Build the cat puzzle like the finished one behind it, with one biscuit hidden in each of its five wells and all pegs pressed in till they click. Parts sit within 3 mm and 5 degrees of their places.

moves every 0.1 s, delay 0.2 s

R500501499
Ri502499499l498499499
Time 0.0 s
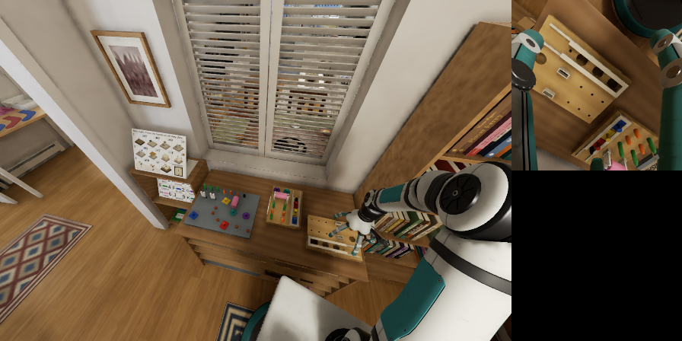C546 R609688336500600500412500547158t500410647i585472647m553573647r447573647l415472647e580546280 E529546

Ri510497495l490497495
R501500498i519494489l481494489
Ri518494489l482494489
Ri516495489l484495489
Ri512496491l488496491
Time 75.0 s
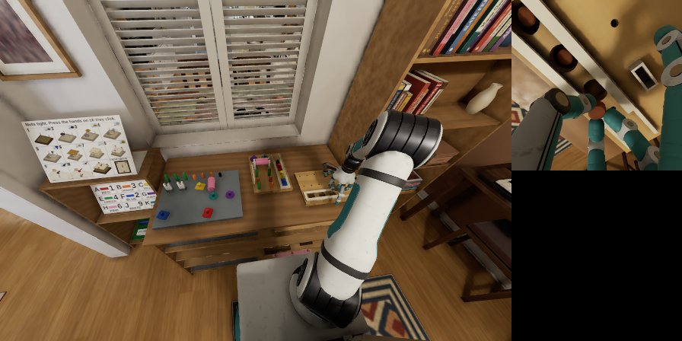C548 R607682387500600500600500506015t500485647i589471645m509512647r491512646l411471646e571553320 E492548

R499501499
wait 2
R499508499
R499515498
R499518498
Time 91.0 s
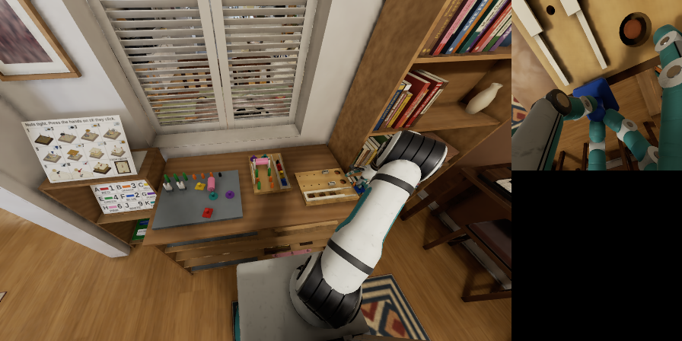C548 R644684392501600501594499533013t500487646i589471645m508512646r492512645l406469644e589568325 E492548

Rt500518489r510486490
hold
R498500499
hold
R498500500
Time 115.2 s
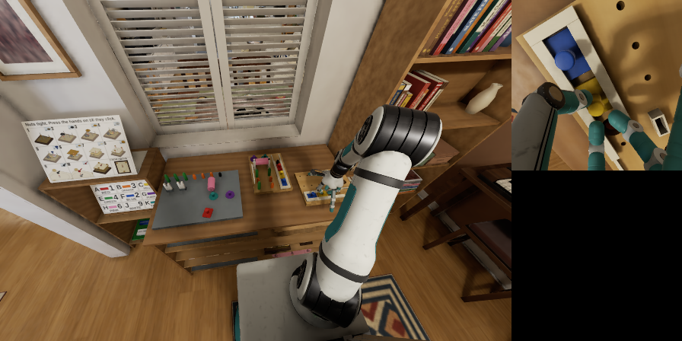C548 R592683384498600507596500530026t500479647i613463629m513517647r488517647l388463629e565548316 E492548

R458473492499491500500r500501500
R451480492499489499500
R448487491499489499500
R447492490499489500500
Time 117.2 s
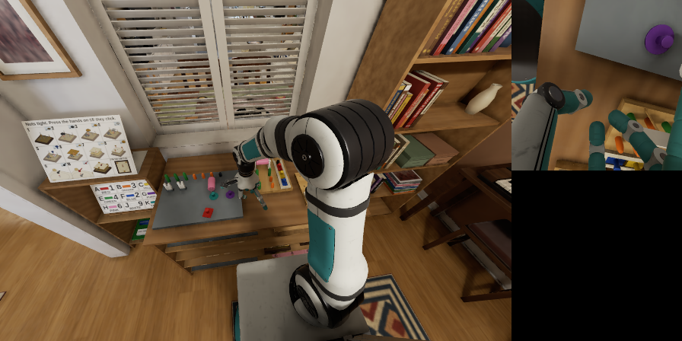C548 R491664366500600502547498588027t500479647i613463629m513517647r488518647l388463629e528537297 E492548

R447501491499488501500
R448504490499488500500
R448507490500489500500
R451515491500489501500
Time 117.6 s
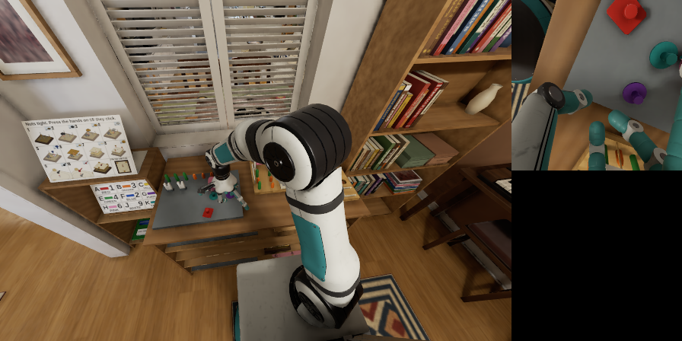C548 R468665362500600501531499595027t500479647i613463629m513517647r488518647l388463629e518541300 E492548

R457521492499490501500
R473523495499494501500
R488520497500497501500
R498512499
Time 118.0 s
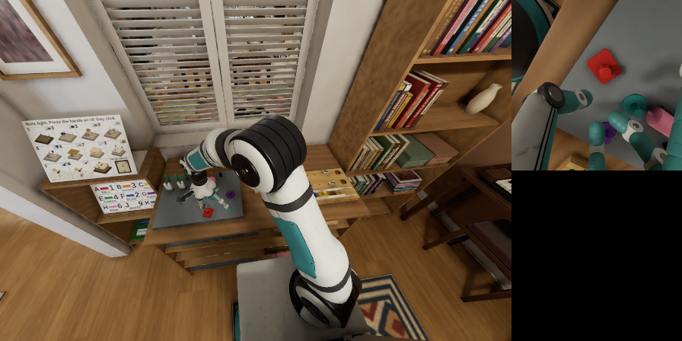C548 R444670357501600500513500599027t500479647i613463629m513517647r488518647l388463629e505548304 E492548

R501504499
R502501499
hold
hold
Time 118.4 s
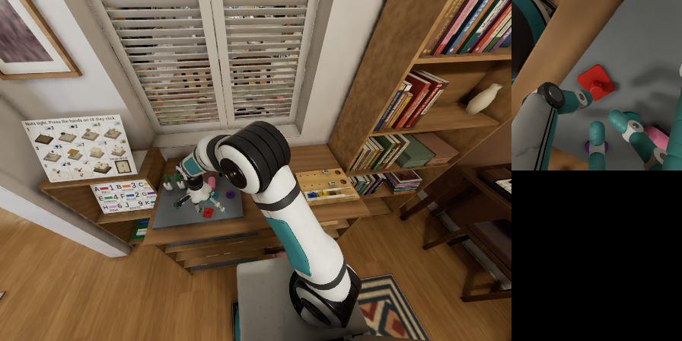C548 R441676357500600500510500599027t500479647i613463629m513517647r488518647l388463629e502551305 E492548

hold
hold
R502500499
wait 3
R501506500
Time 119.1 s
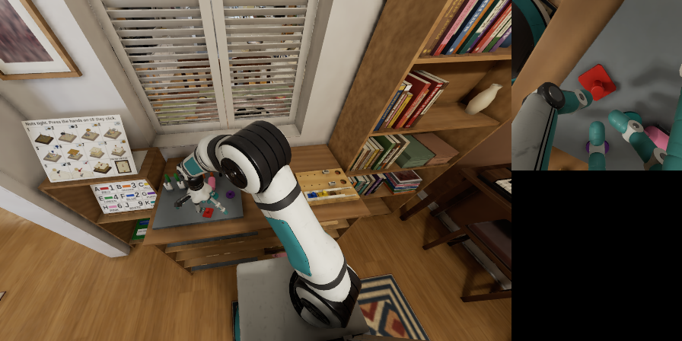C548 R441676357500600500510500599027t500479647i613463629m513517647r488518647l388463629e502551305 E492548

R501513500
R501522500
R500527500
R500523499
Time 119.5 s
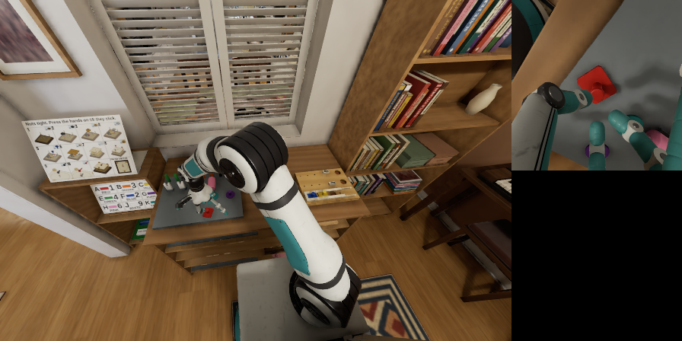C548 R441680357500600500510500599027t500479647i613463629m513517647r488518647l388463629e501552306 E492548

R501515499
R502507499
hold
R501500499
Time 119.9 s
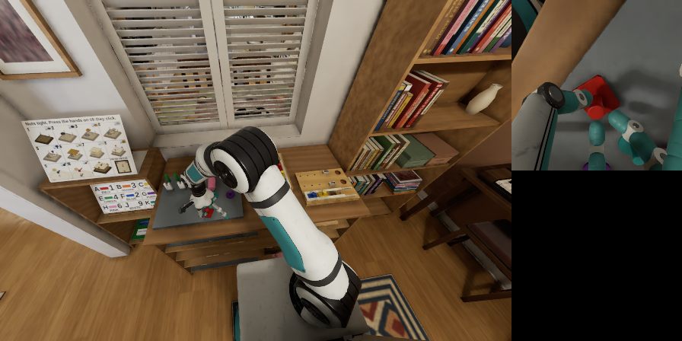C548 R441688357500600500511500599027t500479647i613463629m513517647r488518647l388463629e498556309 E492548

hold
Rt500502500m499499500r501498500
Rt500505500m497496500r503496500
Rt500505500r503496500
Rt500505500m497496500r503495500
Rt500505500m497496500r503495500
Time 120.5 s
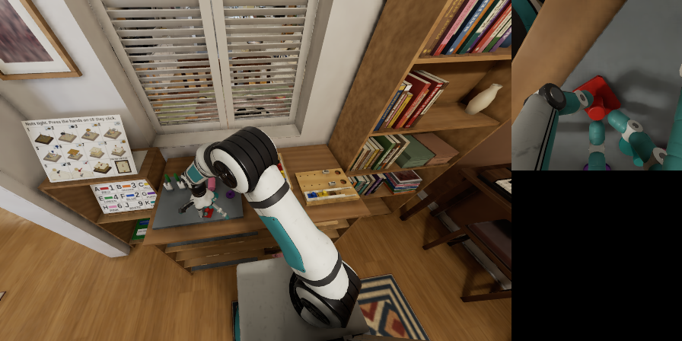C548 R441688357500600500511500599023t500481647i613463629m512516647r489516647l388463629e497556309 E492548

Rt500501500m497496500r503495500
Rt500505497i499500501m497496497r503496497l500500501
Rt500513492i496501504m493491493r507491493l503501503
Rt500521486i494502505m490486489r511486488l506502505
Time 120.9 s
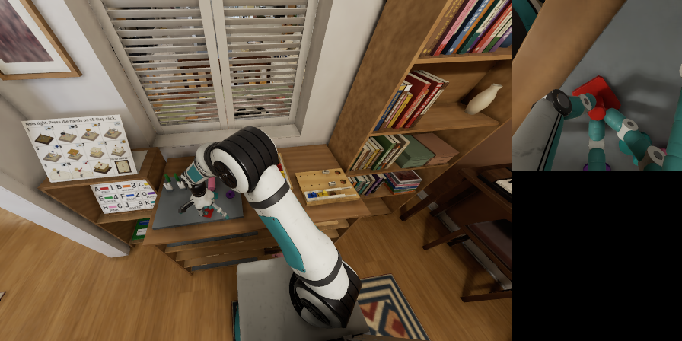C548 R441688357500600500510500599015t500485648i613463629m509513648r491512648l388463629e497556309 E492548

Rt500521486i494502505m489485489r511485488l506502505
Ri494502505l506502505
Ri494502505l506502505
Ri494502504l506502504
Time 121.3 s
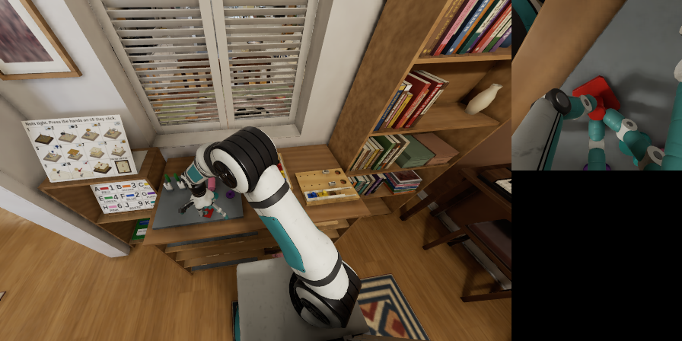C548 R441688357500600500511500599012t500486646i608465633m509512646r492511646l392465633e497556309 E492548

Ri494502504l506502504
Ri494502504l506502504
R501499499i493502504l507502504
R501491499i493502504l507502504
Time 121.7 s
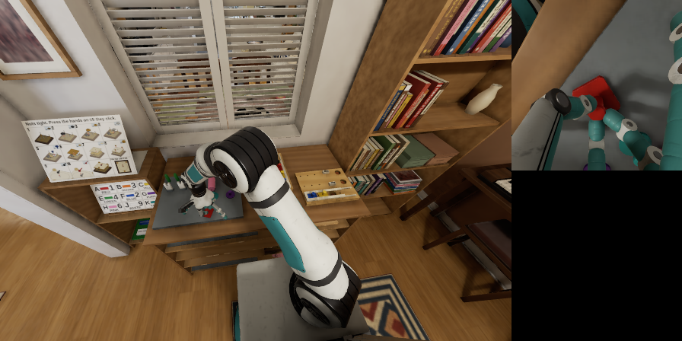C548 R441688357500600500511500599012t500486646i601467639m509512646r492511646l400467639e497556309 E492548

R504481500500501500500i493502504l507502504
R515470502500503500500
R529464504500505500500
R541468506500507500500
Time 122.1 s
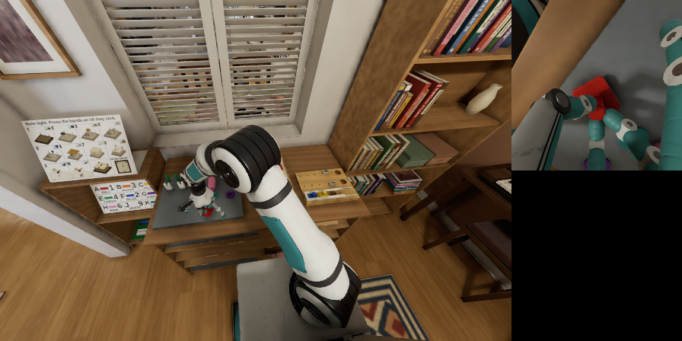C548 R442684357500600500511500599012t500486646i593470643m509512646r492511646l407470643e499554308 E492548

R548476507500508500500
R552485508500508500500
R554490508500509500500
R555493508500510499500
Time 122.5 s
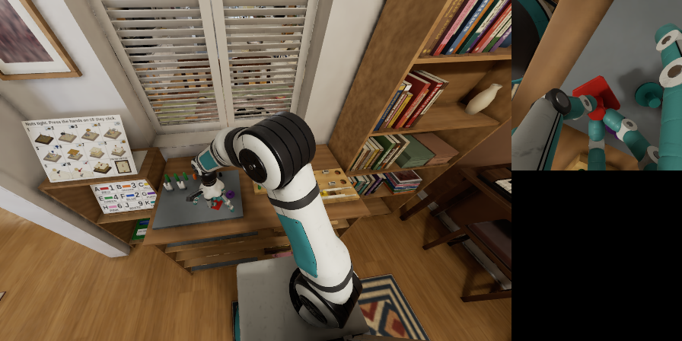C548 R457671360500600500520500598012t500486646i590471645m509512646r492511646l410470645e512544303 E492548

R555495508500509499500
R555498508500509499500
R556499508500510499500
R556500508500510499500
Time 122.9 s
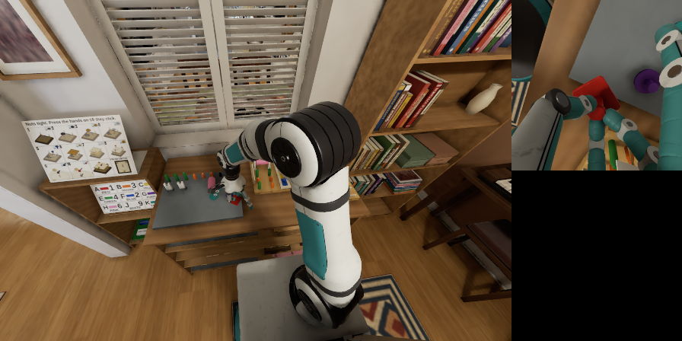C548 R480667364500600500533500594012t500486646i590471645m509512646r492511646l410470645e524539300 E492548

R556501508500509499500
R555500508501509500500
R555500508501509500500
R555500508500509499500
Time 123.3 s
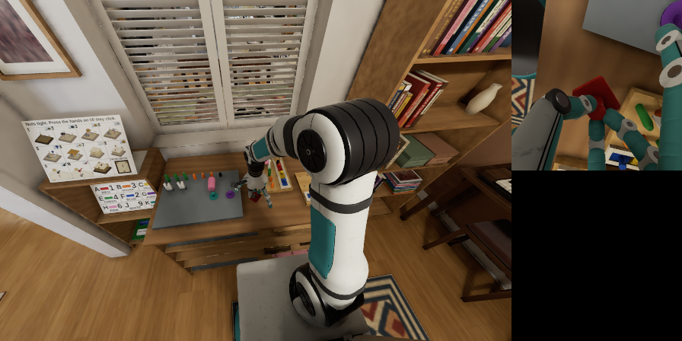C548 R504667368500600500547500588012t500486646i590471645m509512646r492511646l410470645e532537299 E492548

R555501508500510499500
R555501509500510499500
R556500509500509499500t500519488i499501500m490485489l501501500
R556500509500509499500
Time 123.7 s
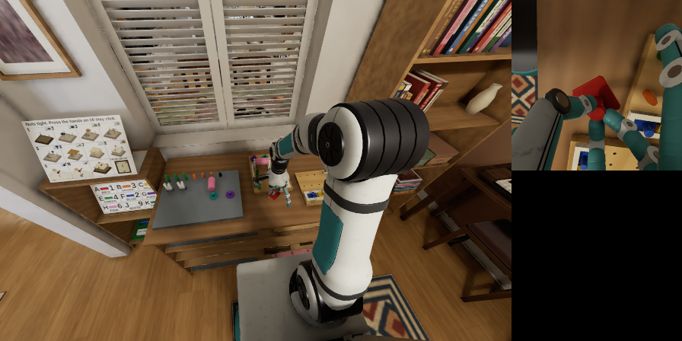C548 R527667372500600500559500581012t500486646i590471645m509512646r492511646l410470645e540536298 E492548

R555501508500510499500
R555501508500510499500
R555500508501509499500
R555500509501509499500
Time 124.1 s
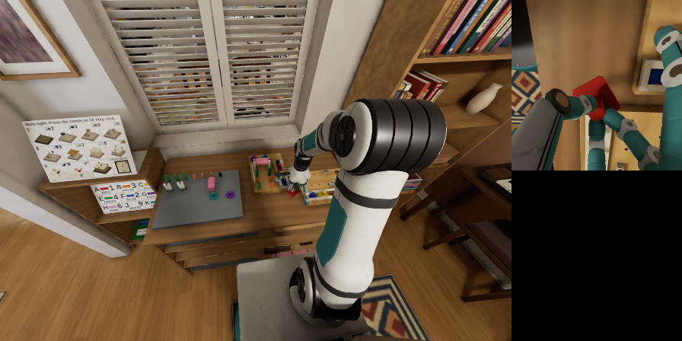C548 R551667376500600500570500572012t500486646i589471645m509512646r492511646l411471645e546537301 E492548

R555500508500509499500
R555501508500509499500
R555501509500510499500
R555500508500510500500
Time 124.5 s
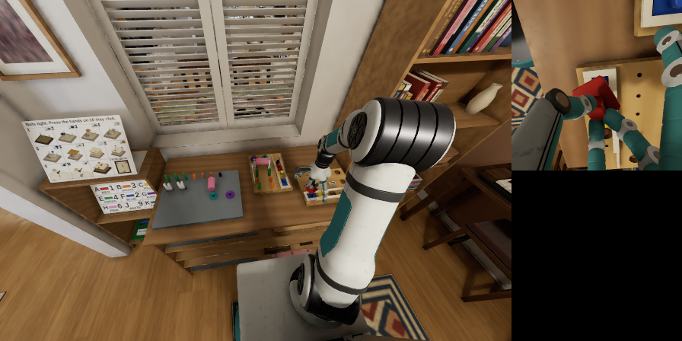C548 R574667380500600500579500561012t500486646i589472645m509512646r492511646l411471645e554539305 E492548

R554500508501509500500
R554501508501509499500
R554502508500510499500
R554504508500510499500
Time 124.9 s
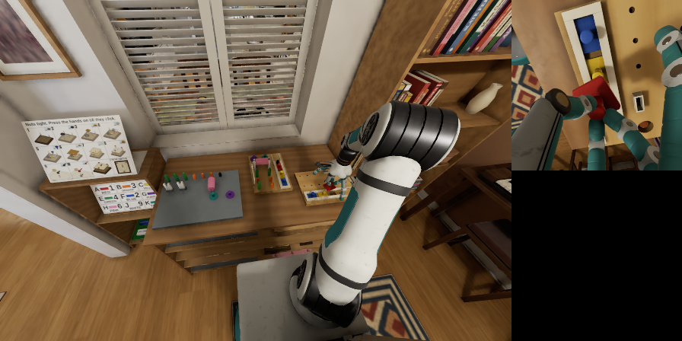C548 R598667385500600500587500549012t500486646i589472645m509512646r492511646l411471645e563544311 E492548

R554507508500509499500
R553511508500509499500
R552515508501509499500
R546524506501508499500
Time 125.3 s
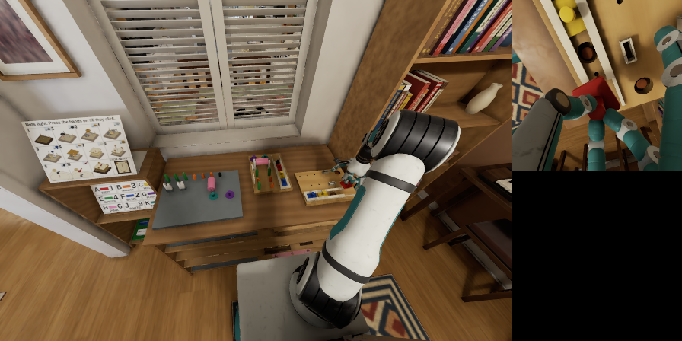C548 R621668389500600500593500537012t500486646i589472645m509512646r492511646l411471645e575552317 E492548

R538531505501506499500
R523530503500504499500
R509523501
R501512500
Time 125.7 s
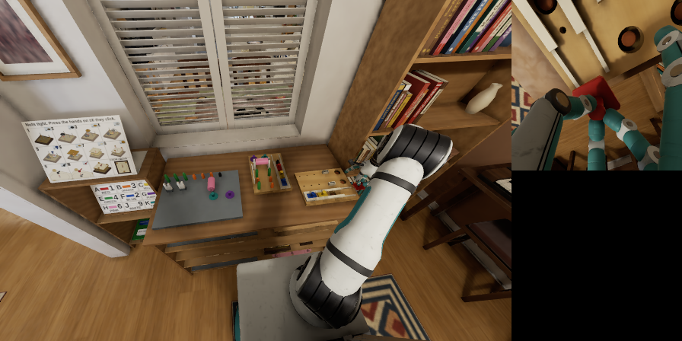C548 R641678392501600500597499525012t500486646i589472645m509512646r492511646l411471645e586564323 E492548

R499504499501500500500
hold
hold
hold
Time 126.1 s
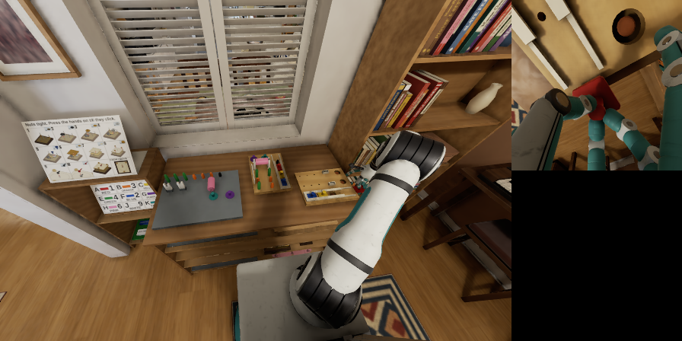C548 R644684393501600500597499524012t500486646i589472645m509512646r492511646l411471645e589569325 E492548

hold
R498500499
hold
R498500499
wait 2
